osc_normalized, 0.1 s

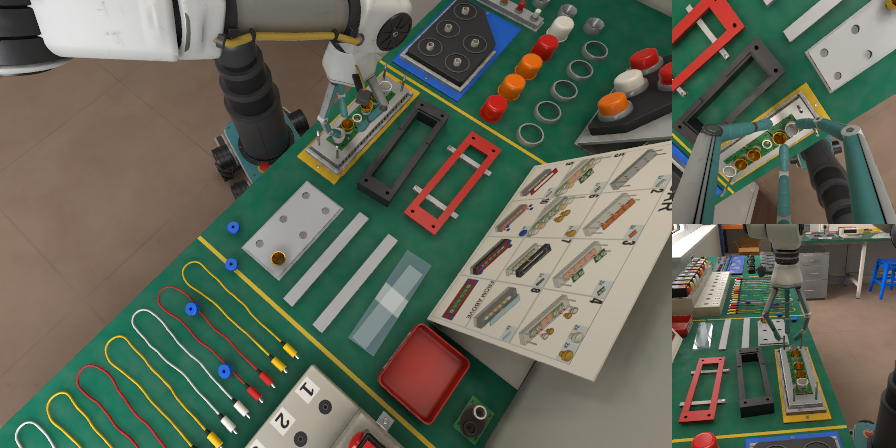R 381 97 881, 0 1 -100, -72 -70 0, 40, tips 0 -27 199, 23 14 200, -23 13 200. Base. Camera 757 -139 1483, -31 17 -93, 50 87 -1

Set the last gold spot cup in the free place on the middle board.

[0.074, -0.120, 0.001, 0.002, 0.000, -0.039, 0.54, 0.000, 0.000, 0.000, 0.000, 0.000, 0.000, 0.000, 0.000, 0.000, 0.000, 0.000, 0.000]
